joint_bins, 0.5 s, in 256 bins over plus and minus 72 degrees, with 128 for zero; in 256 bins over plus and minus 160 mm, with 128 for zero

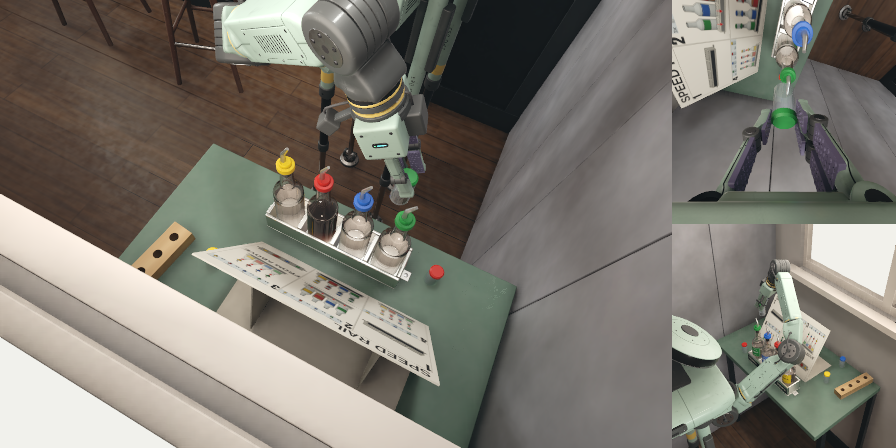R joints 16 121 -61 72 -48 104 147, 605 304 383, -16 38 -91, -93 -37 0, 30. Torso joints 574. Base. Camera 932 362 847, -40 -20 -90, -54 84 5

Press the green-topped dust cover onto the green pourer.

124 126 126 134 128 123 128 0 126 128 128 128
